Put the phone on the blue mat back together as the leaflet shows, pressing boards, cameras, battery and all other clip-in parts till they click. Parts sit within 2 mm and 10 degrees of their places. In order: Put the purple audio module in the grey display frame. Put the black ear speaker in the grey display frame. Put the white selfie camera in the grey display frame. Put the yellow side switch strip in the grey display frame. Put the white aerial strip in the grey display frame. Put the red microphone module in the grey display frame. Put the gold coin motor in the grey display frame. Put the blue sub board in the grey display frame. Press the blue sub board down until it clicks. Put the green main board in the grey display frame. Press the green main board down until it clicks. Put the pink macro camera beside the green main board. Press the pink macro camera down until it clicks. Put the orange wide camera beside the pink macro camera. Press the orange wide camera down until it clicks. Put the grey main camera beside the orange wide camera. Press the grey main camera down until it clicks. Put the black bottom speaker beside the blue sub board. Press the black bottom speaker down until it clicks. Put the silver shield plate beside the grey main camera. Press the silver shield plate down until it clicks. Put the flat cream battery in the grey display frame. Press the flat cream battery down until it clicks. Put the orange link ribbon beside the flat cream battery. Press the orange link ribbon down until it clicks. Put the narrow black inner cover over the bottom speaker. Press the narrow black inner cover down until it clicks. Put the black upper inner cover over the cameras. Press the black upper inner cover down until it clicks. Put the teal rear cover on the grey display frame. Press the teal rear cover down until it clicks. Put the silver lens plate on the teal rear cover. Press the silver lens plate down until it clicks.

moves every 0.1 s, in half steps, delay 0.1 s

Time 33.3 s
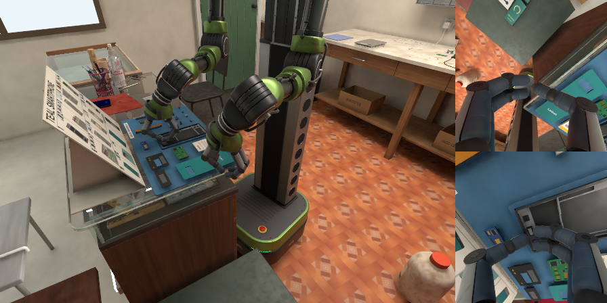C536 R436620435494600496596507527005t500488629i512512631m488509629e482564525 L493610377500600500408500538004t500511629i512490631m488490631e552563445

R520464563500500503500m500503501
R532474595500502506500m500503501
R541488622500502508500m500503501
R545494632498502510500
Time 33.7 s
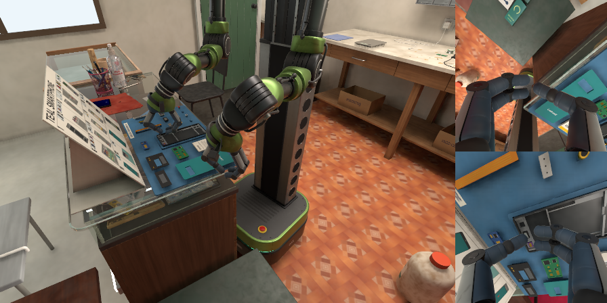C536 R438616442492600496596508527009t500486629i512513631m488511630e484565532 L493610377500600500408500538004t500511629i512490631m488490631e552563445

R545498635501502510500
R546500634501502510500
R545504632500502508500
R544510625500502508500
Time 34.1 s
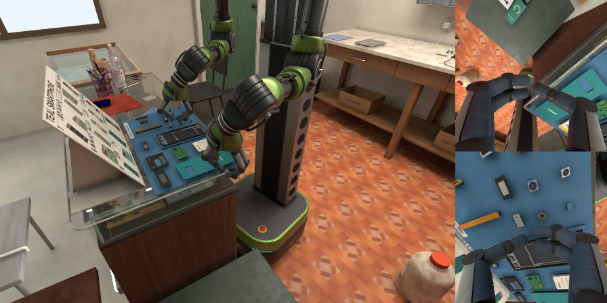C536 R446615465486599496595514526010t500486629i512513631m488513630e491565559 L493610377500600500408500538004t500511629i512490631m488490631e552563444

R532524598
R521536565
R511532533
R505520514
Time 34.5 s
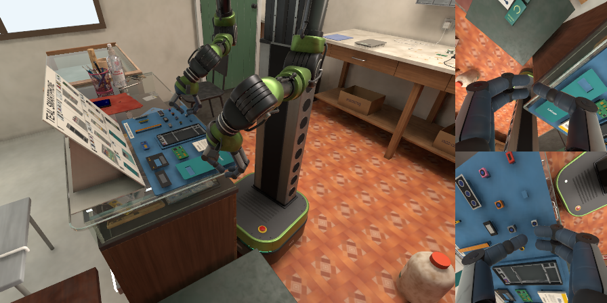C536 R451619480483598495595518525010t500486629i512513631m488513630e493562572 L493610377500600500408500538004t500511629i512490631m488490631e552563444

R503508506
hold
hold
hold
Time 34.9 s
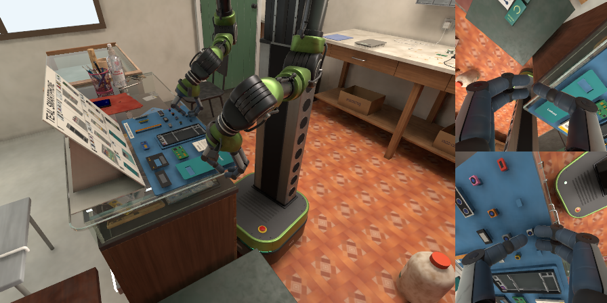C536 R451621481483598496595517525010t500486629i512513631m488513630e493561573 L493610377500600500408500538004t500511629i512490631m488490631e552563444

hold
hold
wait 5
Rt500505500i500494499m500495500
hold
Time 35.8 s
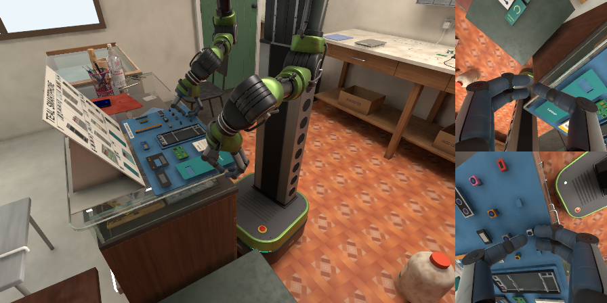C536 R451621481483598496595517525010t500486629i512513631m488513630e493561573 L493610377500600500408500538004t500511629i512490631m488490631e552563444

Rt500505500m500495500
Rt500505500i500495500m500495500
Rt500501500i500500501m500499500
Rt500502498i500498499m500499499
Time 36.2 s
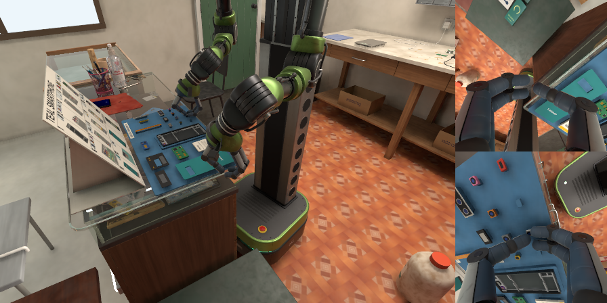C536 R451621481483598495595517525000t500491630i512508631m488507631e493561573 L493610377500600500408500538004t500511629i512490631m488490631e552563444

R500492500t500503497i500497498
R499474496t500504498i500496498m500498499
R490462474
R477464442i500495497
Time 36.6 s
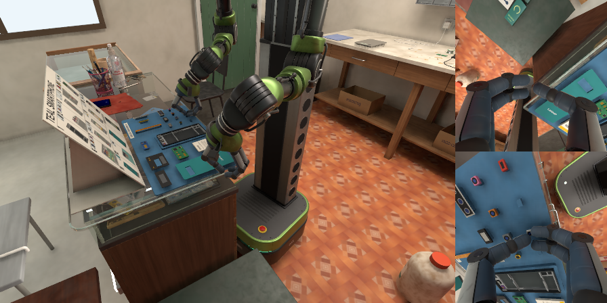C536 R451619481483598495595517525000t500492629i512508631m488506630e493562572 L493610377500600500408500538004t500511629i512490631m488490631e552563444

R462474410
R453484389
R449492379
R446496376
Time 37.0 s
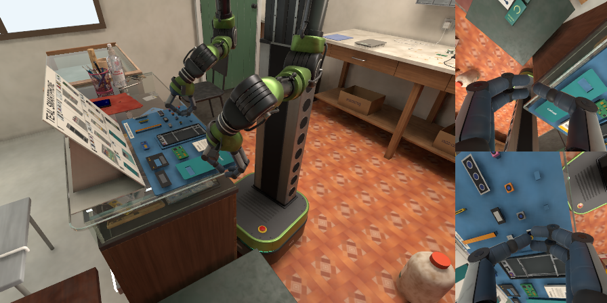C536 R445615467483599496595517525000t500492630i512508631m488505629e490565556 L493610377500600500408500538004t500511629i512490631m488490631e552563444

R448498377
R447502380
R457510396
R467526425
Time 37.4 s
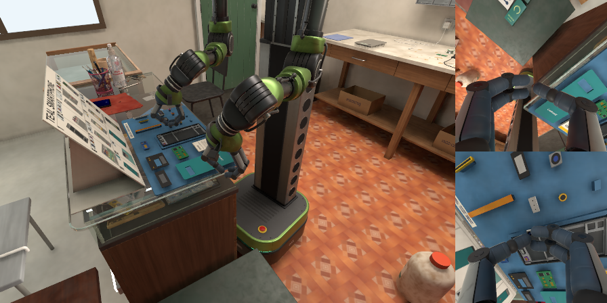C536 R438615450484599496595517525000t500492630i512508631m488505629e487566540 L493610377500600500408500538004t500511629i512490631m488490631e552563444

R482530457
R491524481
hold
hold
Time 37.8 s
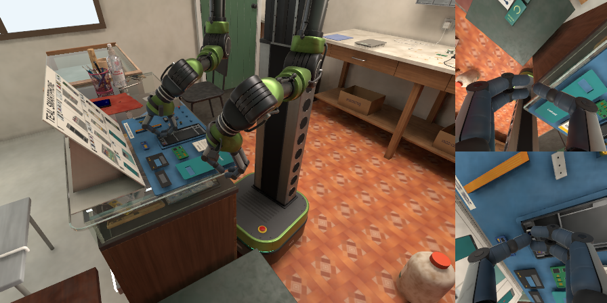C536 R434619440483599496595517525000t500492630i512508631m488505629e484565530 L493610377500600500408500538004t500511629i512490631m488490631e552563445

hold
hold
hold
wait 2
R501502504494496503500
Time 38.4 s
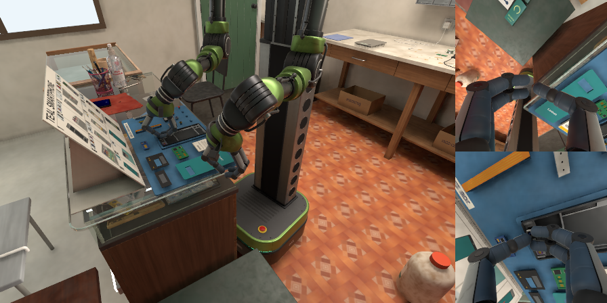C536 R433620440483598496595517525000t500492630i512508631m488505629e484565530 L493610377500600500408500538004t500511629i512490631m488490631e552563444

R503504506490492504500
R503504506490492504500
hold
hold
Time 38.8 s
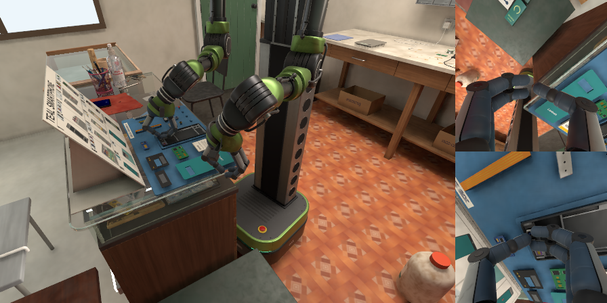C536 R434620440482598491594520528000t500492630i512508631m488505629e484565533 L493610377500600500408500538004t500511629i512490631m488490631e552563445

hold
hold
Rt500502499i500497498
Rt500499500i500499500
Rt500498500i500502500m500502500
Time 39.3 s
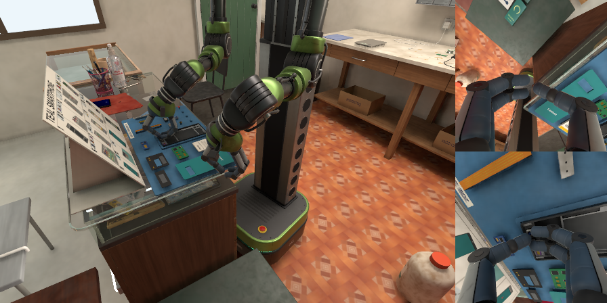C536 R434620440482598490594520528000t500492630i512508631m488505629e484566533 L493610377500600500408500538004t500511629i512490631m488490631e552563444

Rt500497500i500503500m500503500
Rt500497500m500504500
hold
Ri500501500
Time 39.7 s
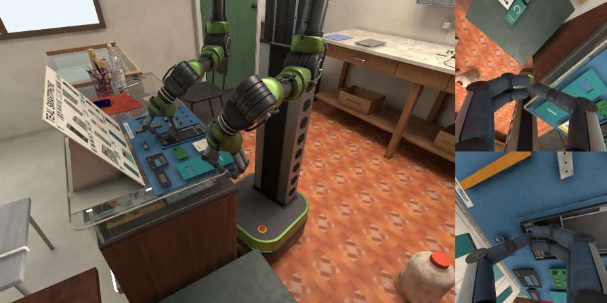C536 R434620440482598490594520528003t500489630i512511631m488508629e484565533 L493610377500600500408500538004t500511629i512490631m488490631e552563444

Rt500499500i500501500
hold
hold
Rm500501501
hold
Ri500499500m500502501
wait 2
R500474506 L482498525
R498452513500502500500t500498499i500503499m500503500 L461498546
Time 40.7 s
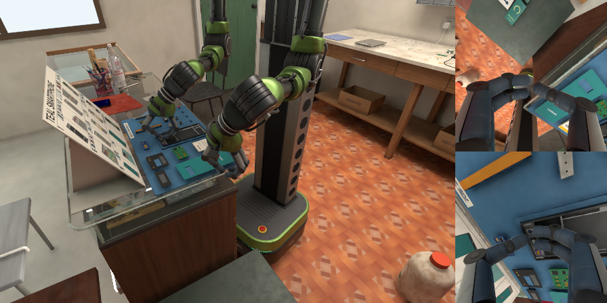C536 R434620440482598490594520528006t500488630i512511631m488511630e484565533 L493610377500600500408500538004t500511629i512490631m488490631e552563444

R488442543500510497500 L436498578501506501500
R478450580500522494500t500498500 L418498597503512503500
R468468613502532490500i500501500 L406498610504520504500
R464484630502536490500 L401498614505524506500
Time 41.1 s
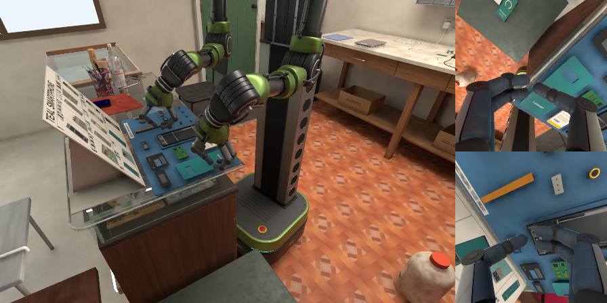C536 R431612449483598492596518519011t500486629i512514630m488513630e486566539 L481610390499600501410499543004t500511629i512490631m488490631e551564449

R463494634503538489500 L400498616505526509500
R464498636503540489500 L400500616508526509500
R464498636503540489500 L400500616508526509500
R464498636502540490500 L400500616508526509500
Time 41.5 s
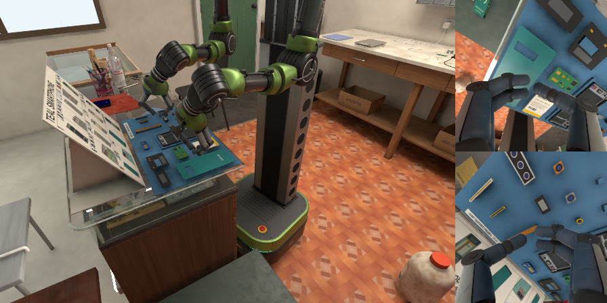C536 R426611468488599495599512502011t500485630i512514630m488514630e489566546 L467610406497600504416495554004t500511629i512490631m488490631e549564451

R463498637502540490500 L400498616508526509500
R463498637502540490500 L403498616508526509500
R463500637503540489500 L401498614505526509500
R464500636503540489500 L401498614505528509500
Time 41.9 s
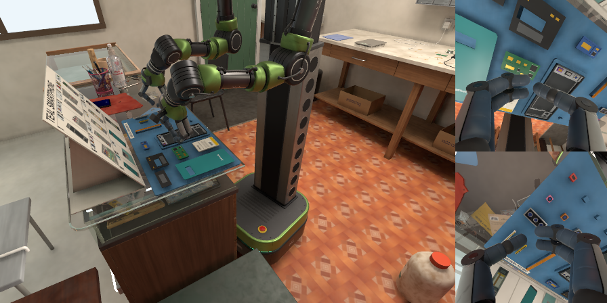C536 R419611492494600498597505478011t500485630i512514630m488514630e496565554 L449610427493599509426489566004t500511629i512490631m488490631e541563451

R463498634502538490500 L400498616505528509500
R466498634502534490500 L401498614508528509500
R466498629503524494500 L401498614508526509500
R471500613 L401498614508526509500
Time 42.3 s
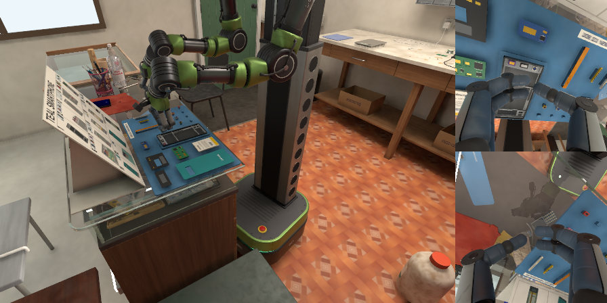C536 R413611513500600499591500460011t500485630i512514630m488514630e502565553 L433610445491599514437484576004t500511629i512490631m488490631e530559452

R479500581 L401498614508526509500
L403500613507526507500
L409516608505520506500
L418534597504514504500
